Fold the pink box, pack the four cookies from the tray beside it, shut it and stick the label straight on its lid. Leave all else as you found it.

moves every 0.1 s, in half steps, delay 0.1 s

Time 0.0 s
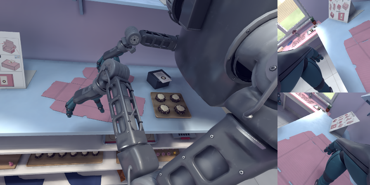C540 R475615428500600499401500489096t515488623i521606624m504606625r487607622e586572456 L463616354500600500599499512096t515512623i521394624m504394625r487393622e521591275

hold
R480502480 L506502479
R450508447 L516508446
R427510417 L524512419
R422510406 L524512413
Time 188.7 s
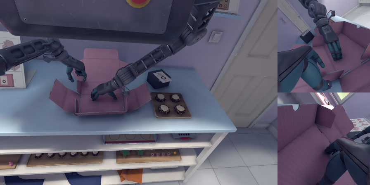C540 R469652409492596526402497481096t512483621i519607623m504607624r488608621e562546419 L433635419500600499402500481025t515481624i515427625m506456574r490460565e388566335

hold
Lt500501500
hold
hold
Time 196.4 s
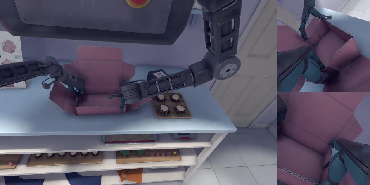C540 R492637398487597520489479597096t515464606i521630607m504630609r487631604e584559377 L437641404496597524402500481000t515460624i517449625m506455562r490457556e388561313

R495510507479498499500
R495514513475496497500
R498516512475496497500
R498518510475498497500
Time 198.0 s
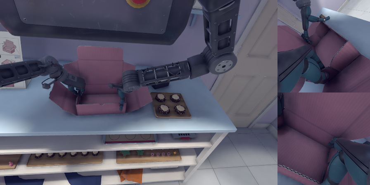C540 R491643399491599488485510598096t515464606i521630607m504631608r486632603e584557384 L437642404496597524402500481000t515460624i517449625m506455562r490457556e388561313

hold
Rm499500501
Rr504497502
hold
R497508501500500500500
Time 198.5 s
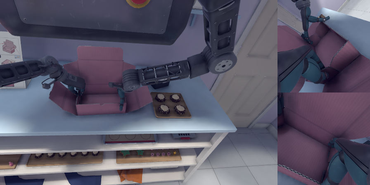C540 R491643399491599487485512598096t515464606i521630607m504631608r487632604e584557384 L437642404496597524402500481000t515460624i517449625m506455562r490457556e388561313

R498508499498500499500m499499500r504497502 Lt504484494i503515494
R498510499496498500500r504496502 Lt501495498i501505498
R498510499496498500500 Lt500501500i499499500
Lt500503500i497497499
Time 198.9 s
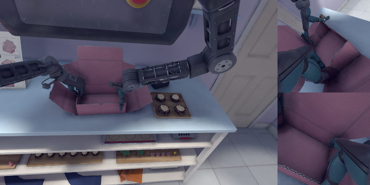C540 R491643399491598485485514598096t515464606i521630607m504630608r487631604e584557385 L437642404495597524402500481000t515461624i519448625m506455562r490457556e388562313

Lt500504500i498496500
hold
Rm498499501r503497503 Lt500501500i499496500m500500501r500501501
R500508500500500500500 Lm500501505r500502505
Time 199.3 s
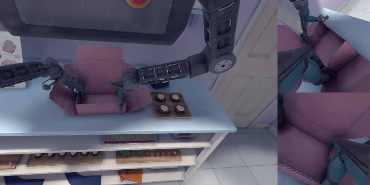C540 R491643399492598484485515598096t515464606i521630607m505631608r488631604e584557385 L437643403495597523402500481001t515465624i516444625m506455562r490457556e388562313

Rm497499501 L500496500t500503500i499494500m500501504r500501505
L498482499496500499500m500501507r500501505
Rt500501500 L496464499491500496500t500506501i499494501m500500503r500501505
Rr503497501 L494444500486500492500m500500502r500501504
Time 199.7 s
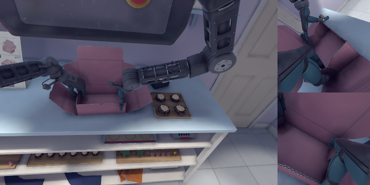C540 R491643399492598484485515598096t515464606i521630607m505631608r488630605e584557385 L437641403496597522402500481005t515468624i515439625m507456569r490459562e387561313

L493430497482500491500t500505500i500496500m500500502r500501503
Rm497499501 L483418487479502488500t500503500
Rr503498501 L473412475477502483500m500500502
Rt500502502 L457412462479500477500m500500502e455464479
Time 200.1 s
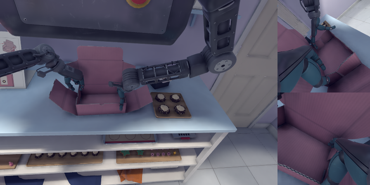C540 R491643399492598484484515598096t515463605i521630607m505631608r488630605e584557385 L435626401503600509402505482013t515473624i515434625m507456571r490460566e381558313

Rm497498501 L442422455483500472500m500500502e456456464
Rm496498501 L421442455493500467500e461450455
Rr503499501 L405458464503500463500m500500502e471454457
Rt501502502 L393472472512500462500e488466463
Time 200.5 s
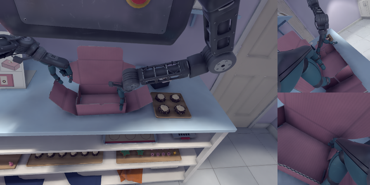C540 R491643399492598484484515598096t515463606i521630607m504631608r487630605e584557385 L423611392523597501404523481013t515473624i515434625m507456573r490460566e373549305

L398482483515498465500e498484478
Rm497498501 L431492491510498478500
hold
L496502500501500498500
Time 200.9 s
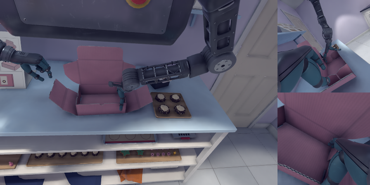C540 R491643399492598484484515598096t515464606i521630607m504630608r487631605e584557385 L407607389542591508411542483013t515473624i515434625m507456574r490460566e373546302

hold
hold
Rt500501501 Lt500501500i500498500
L500500500t500509502i500488502m499499511r500501505
Lt500523502i500476502m498490532r499498526
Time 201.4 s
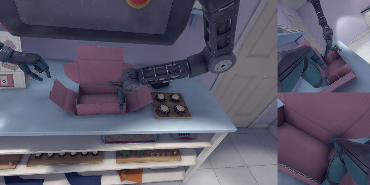C540 R491643399492598484484515598096t515464607i521630607m504630608r487631605e584557385 L407608389542590508411543483014t515474624i515432625m507456575r490460566e373547302

Rr504499500 Lt500532499i502468499m497461547r498472551
Lt500530497i504474497m497441538r497443549
Rt500501500 Li505484497m499448518r499442529
Lm501475501r500465507
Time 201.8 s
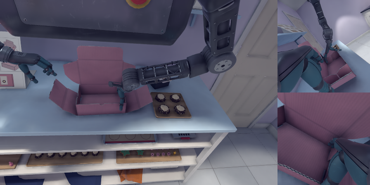C540 R491643399492598484485515598096t515464607i521630607m504630608r487631604e584557385 L407608389542590508411543483088t515507624i518398625m503411626r488422622e373547302

Lm501491499r500484498
Lr500490498
hold
Rm497499501
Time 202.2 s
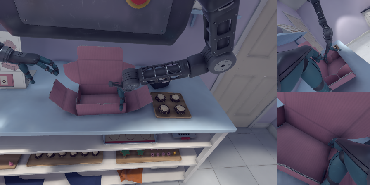C540 R491643399492598484485515598096t515463605i521630607m504630608r487631604e584557385 L407608389542590508411543483096t515512623i521395625m504394625r488395622e373546302

Rt501502502
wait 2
L496504500501500498500t500498501i500501501m500503500r500503500
L492506499t500495501i500504501m500505500r500505500
L491508501503500497500i500503501m500501500r500505500
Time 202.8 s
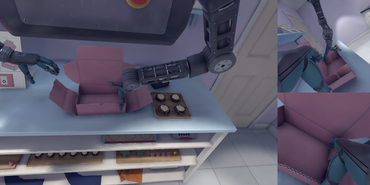C540 R491643399492598484484515598096t515464606i521630607m504631608r487631604e584557385 L407608389542590509411543483096t515511623i521396625m504395625r488395622e373547303

Rm497498501 L489508500t501487503i500504502m500501501r500505500
Rr505499501 L489508500503500497500t501495501i501503500m500505500
Rt500502501 L489508500503500497500t500493502i500505501m500504500r500504500
L491508501503500497500t500483502i500510501m500506500
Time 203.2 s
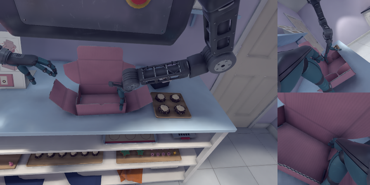C540 R491643399492598484484515598096t515464606i521630607m504630608r487631604e584557385 L405610389544589510412545484086t515502625i521403627m504400626r488401622e373548303

L491508501503500497500t500496499i500502498m500505500r500505500
L489508500503500497500i500499498r500505500
L489508500503500497500t500506497i501498497m500504500r500505500
L489506500i500498499m500505500r500505500
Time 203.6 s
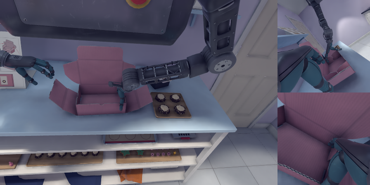C540 R491643399492598484485515598096t515463606i521630607m504630608r488631605e584557385 L403611390546588513413548485074t515496625i521409626m504405625r488406622e374548304

L491508501503500499500t500497500i500502500r499505500
L491508501503502497500t500496500i500503500m500505500r499505500
Rt500503502 L491508501503502497500t500495500i500508500m500505500r500505500
L489506500503500497500t500496500i500502500m500505500r500504500
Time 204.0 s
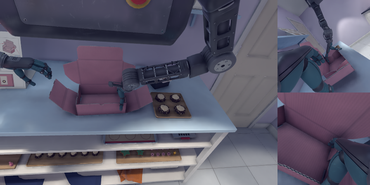C540 R491643399492598484485515598096t515463606i521630607m504630608r488631605e584557385 L401613390548587514414550487068t515494625i521411626m504411626r487412622e374549305

L490508498503500497500t500496500i500503500m500505500r500505500
Rt501503503 L490508498503500497500t500496500i500503500m500505500r500504500
L491508501503500497500t500496500i500508500m500505500r500505500
L491508501503500497500t500496500i500503500m500505500r500504500
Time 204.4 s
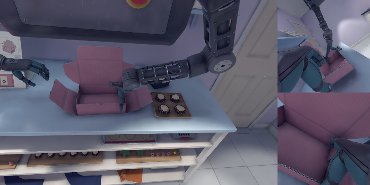C540 R491643399492598484485515598096t515463606i521630607m504630608r488631605e583557385 L400614390550585516415552488058t515489624i521416626m504417626r487418622e374550306

L491506501t500496500i500504500m500504500r500503500
L494504500t500494499i500503499m500502499
Rr504498500 Lt501484498i500511499m500505499
Lt500496500i500503500m500502500
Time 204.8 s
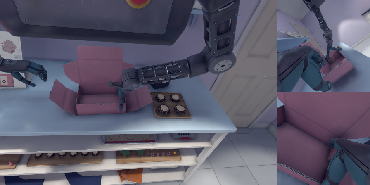C540 R491643399492598484485515598096t515464606i521630607m504630608r488631605e584557385 L398616390551584517416553488046t515483624i521422625m504422625r487421622e374550307

Lt499504500i500499500m500500501
Lt499508501
L500502500
L502526501502500494500
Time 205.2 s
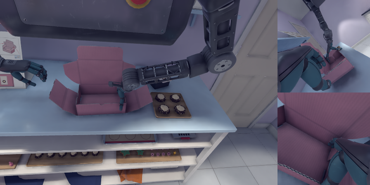C540 R491643399492598484484515598096t515464607i521630607m504630608r487630604e584557385 L398616390551585517416553488045t515483624i521423625m504423626r487421622e374550307

Rt500502501 L507556503504500491500
Rr505499501 L514574503503500486500
L516574504503502486500t500503500i500497500m500497499r500498500
R500506500 L528546506502502490500r500497500
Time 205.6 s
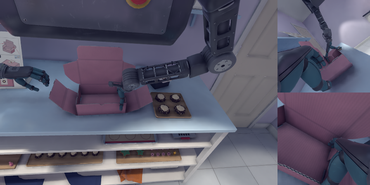C540 R491643399492598484484515598096t515463606i521630607m504630608r487631604e584557385 L400626390557580518420559490046t515484624i521423625m504423626r487421622e378557314

L545510511m500497500e524516505
L556484510t500503500i500497500m500497500r500497500e523506483
L560476512499500502500t500503500i500497500m500497500r500497500
Rr504499501 L558476511499500504500i500497500m500497500
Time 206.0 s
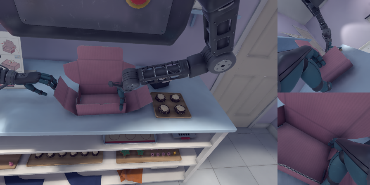C540 R491643399492598484485515598096t515463606i521630607m504630608r488631604e583557385 L410628392559578518422562490054t515488624i521419625m504419625r487418622e382559314

L558478511
L560482512500498504500
L562486513
Rt501503502 L563494513499500504500e526508495
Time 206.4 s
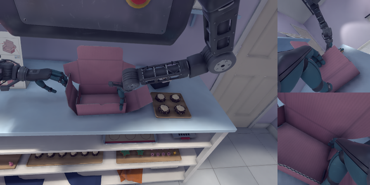C540 R491643399492598484485515598096t515463606i521630607m504630608r487631605e583557385 L422624395557580518420559490057t515489624i521417625m504417625r487416622e385559310

L564502511499500504500
L562514513500500506500
L558524511500500506500
L550530510498500506500
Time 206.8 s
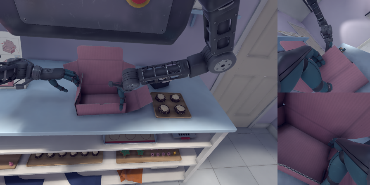C540 R491643399492598484485515598096t515463606i521630607m504630608r487631605e583557385 L434626397554582518418556490058t515489624i521417625m504417625r487416622e390561311

L544532508498498506500
L528522506500498506500
hold
L500502500i500498501
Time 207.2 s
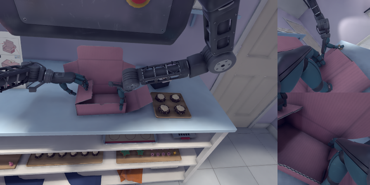C540 R491643399492598484485515598096t515463606i521630607m504630608r487631605e583557385 L441631398551584518416553488057t515489624i521417625m504417625r487416622e392563313

Rt500504503
hold
L502504501499500502500
L504508501499500504500
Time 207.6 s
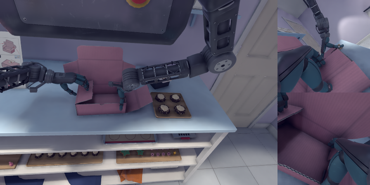C540 R491643399492598484485515598096t515464606i521630607m504630608r487631605e583557385 L441631398551584518416553488058t515489624i521416626m504417625r487416622e392563313

L506516502498500510500i501500499
L506522500497498520500
L506526500495498526500
L504528500495498526500i500501500e503502499
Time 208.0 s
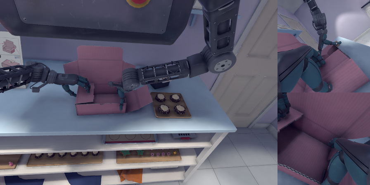C540 R491643399492598484485515598096t515464606i521630607m504630608r487631605e583557385 L442635398541590516411543487059t515489624i522416625m504416625r487416622e392563313

L504530501495498524500t501497500i500502500m500501500r500501500
L503530499495498524500t501492500i499505500m500502500r500505500
L500524500497498520500
L498514499498498512500t500502500i500501500r501500500
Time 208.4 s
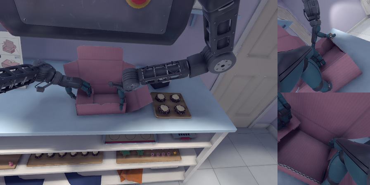C540 R491643399492598484485515598096t515464606i521630607m504630608r487631605e583557385 L442641398526596514405528484051t515484624i521419625m504418625r487420622e393563313

Lr500498500
Lt499506500
Lt500502500i500500501
Rr505498500 L500502500t500498500m500503500r500502500
